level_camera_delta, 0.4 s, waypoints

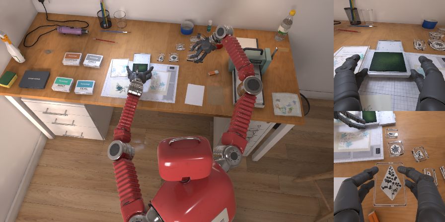R 171 1069 1011, -58 81 10, 17 0 99, 41, tips 18 -31 146, 18 26 146, -18 42 147, -18 -42 147. L -155 1129 936, 2 41 91, 100 0 -2, 126, tips 18 74 147, 18 -74 147, -18 -58 148, -18 59 148. Camera 1904, 1 87 50, 100 -1 0

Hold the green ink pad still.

R463489497500501500499t500499500i500499500m500492500r500508499 L500500500t500500500m500508500r500494501
